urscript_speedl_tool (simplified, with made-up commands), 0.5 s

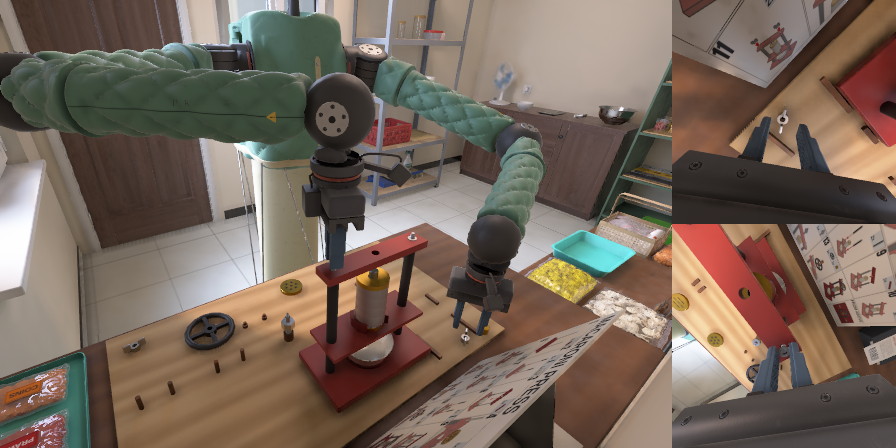R 6 288 419, 0 100 0, 25 0 -97, 15. L 289 514 509, 0 100 0, -92 0 40, 36. Base. Camera 571, 1 49 87, 100 -3 0

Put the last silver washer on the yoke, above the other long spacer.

right: speedl(in_tool([0.000, -0.001, 0.019, 0.00, 0.00, 0.00]), a=5)
right: rq_move(226)
left: speedl(in_tool([0.000, 0.000, 0.000, 0.00, 0.00, 0.00]), a=5)
left: rq_move(173)
set_base([0.000, 0.000, 0.000])
